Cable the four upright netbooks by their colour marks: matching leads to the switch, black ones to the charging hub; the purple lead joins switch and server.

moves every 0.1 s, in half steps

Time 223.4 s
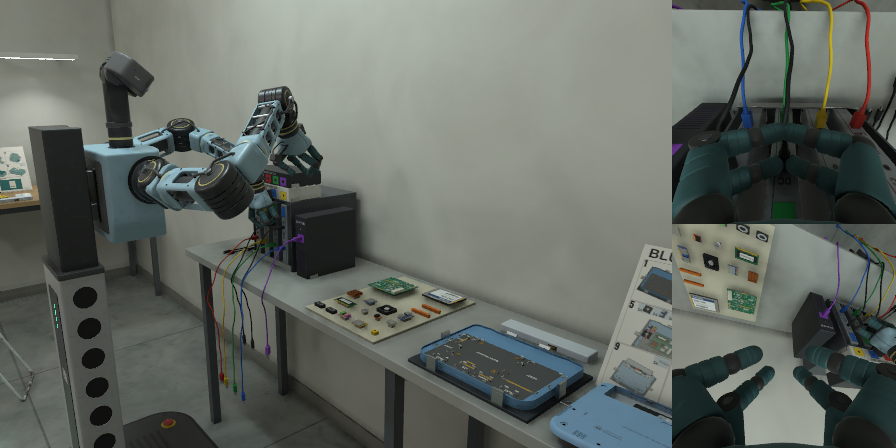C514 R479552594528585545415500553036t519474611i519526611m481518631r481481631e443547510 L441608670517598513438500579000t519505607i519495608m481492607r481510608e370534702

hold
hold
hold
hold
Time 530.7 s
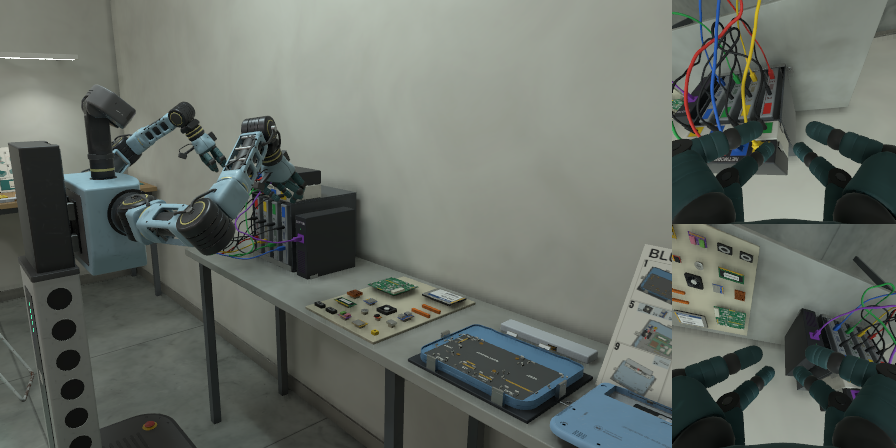C514 R468569594528585545415499553036t519474611i519526611m481518631r481481631e431567511 L398563700550585519458505590037t519527611i519474611m481481631r481519631e312549716

L375524603507516500500
L374524601507516503500
L376522597505516504500
L382520591505514504500
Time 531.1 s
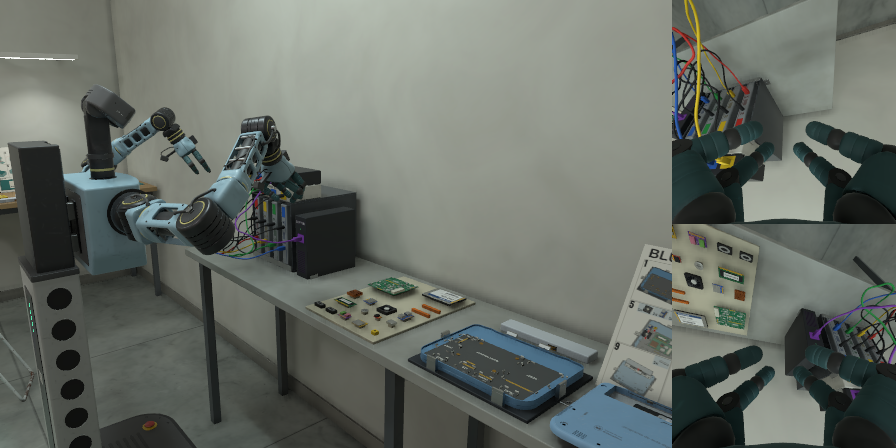C514 R468569594528585545415499553036t519474611i519526611m481518631r481481631e431566511 L378567716551584517467502594037t519527611i519474611m481481631r481519631e288560716

L400516578
L421512563502506503500
L452506540
hold
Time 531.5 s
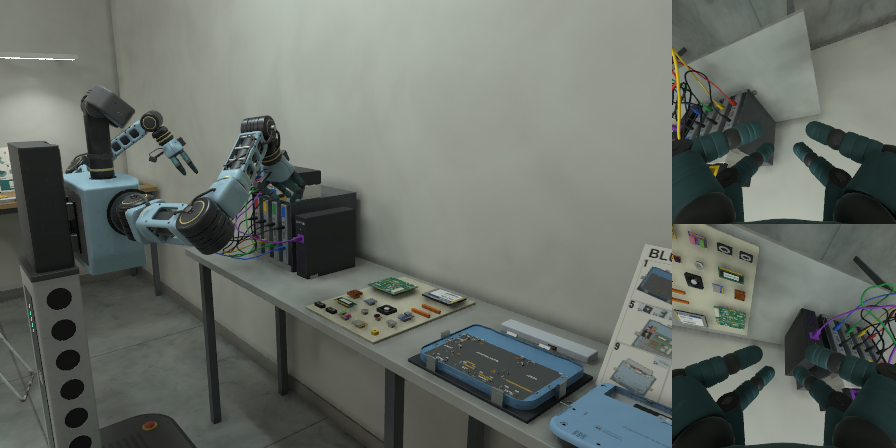C514 R468568594528585545415500553036t519474611i519526611m481518631r481481631e431566511 L366569726551585515470501595037t519527611i519474611m481481631r481519631e276566711

L491500505
hold
hold
hold
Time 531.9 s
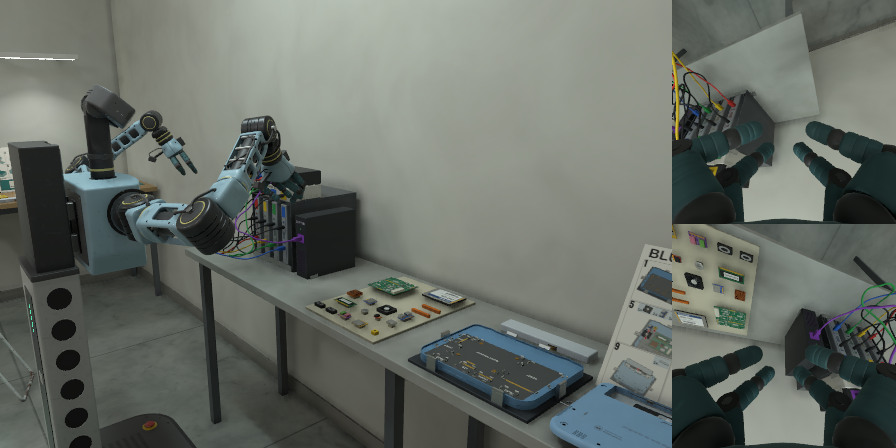C514 R468569594528585545415500553036t519474611i519526611m481518631r481481631e431566511 L366569727550585516470500595037t519527611i519474611m481481631r481519631e276566711

hold
hold
hold
hold
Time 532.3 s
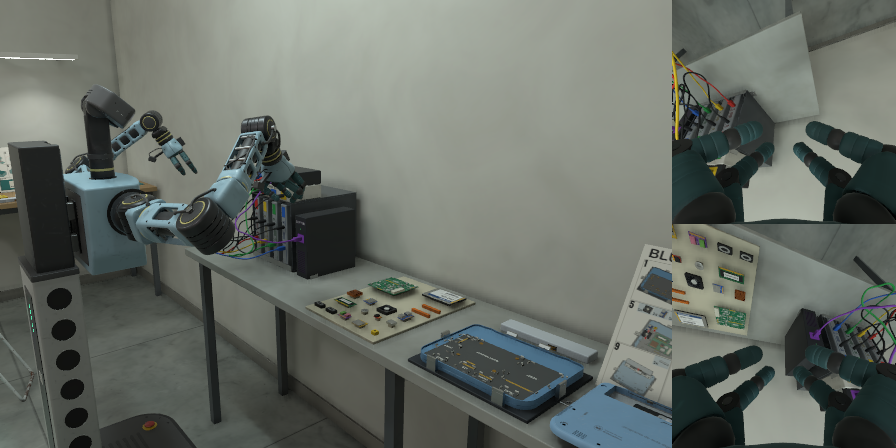C514 R468569594528585545415500553036t519474611i519526611m481518631r481481631e431566511 L366569727550585516470500595037t519527611i519474611m481481631r481519631e276566711

done
